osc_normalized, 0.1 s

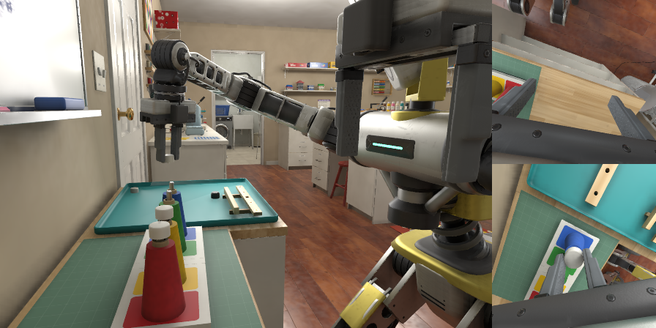R 491 -237 202, 6 -10 -99, -84 -54 0, 27. L 340 253 269, 0 0 -100, 0 100 0, 110. Base. Camera 535 459 304, -30 -94 -18, -95 31 0

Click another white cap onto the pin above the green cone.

[0.010, 0.144, -0.018, -0.003, 0.002, 0.024, 1.00, 0.000, 0.000, 0.000, 0.000, 0.000, 0.000, -1.00, 0.000, 0.000, 0.000]
